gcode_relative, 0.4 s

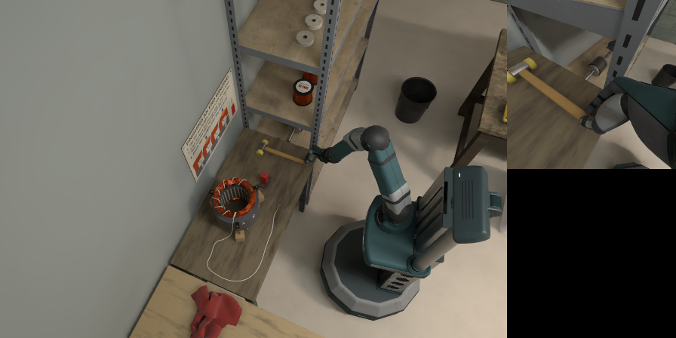R 471 -270 786, 52 28 -81, 7 -95 -29, 3, tips 17 32 124, 16 57 124, 7 44 65. Base. Camera 376 693 2517, 17 -44 -88, -97 -25 -6

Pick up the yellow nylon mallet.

G91 G1 X-67.2 Y11.1 Z0.3 A-0.3 B5.4 C1.7 S0.0
M100 (thumb) 0.8 2.7 -1.2
M100 (index) 1.3 -4.0 -1.0
M100 (middle) 0.0 -0.3 -0.9
